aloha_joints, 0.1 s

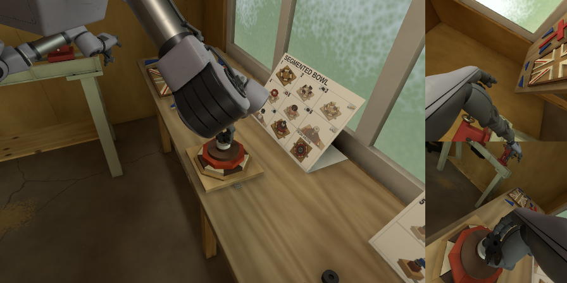R joints -38 52 120 73 -49 -59, 242 -344 908, -1 0 -100, 40 92 0, 41, tips 14 15 124, 22 69 125, 5 73 126, -12 43 56, -28 40 51. L joints -26 18 129 143 51 -149, 398 338 1003, 36 52 -78, -87 -11 -48, 96, tips 15 12 123, 26 -105 124, 5 -106 125, -16 -106 122, -40 -102 103. Torso joints 613. Base. Camera -364 -681 1461, 65 41 -64, 53 -85 -1
[-0.450, 0.317, 2.248, 2.494, 0.896, -2.598, 1.00, 0.015, 0.012, 0.123, 0.026, -0.105, 0.124, 0.005, -0.106, 0.125, -0.016, -0.106, 0.122, -0.040, -0.102, 0.103, -0.668, 0.907, 2.089, 1.280, -0.849, -1.029, 0.43, 0.014, 0.015, 0.124, 0.022, 0.069, 0.125, 0.005, 0.073, 0.126, -0.012, 0.043, 0.056, -0.028, 0.040, 0.051, 0.613, 0.000, 0.000, 0.000]

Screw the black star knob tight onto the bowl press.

[-0.449, 0.316, 2.248, 2.493, 0.895, -2.599, 1.00, 0.015, 0.012, 0.123, 0.026, -0.105, 0.124, 0.005, -0.106, 0.125, -0.016, -0.106, 0.122, -0.040, -0.102, 0.103, -0.729, 0.890, 2.121, 1.136, -0.730, -0.816, 0.27, 0.019, 0.055, 0.111, 0.021, 0.051, 0.119, 0.005, 0.052, 0.118, -0.012, 0.043, 0.056, -0.027, 0.040, 0.051, 0.613, 0.000, 0.000, 0.000]
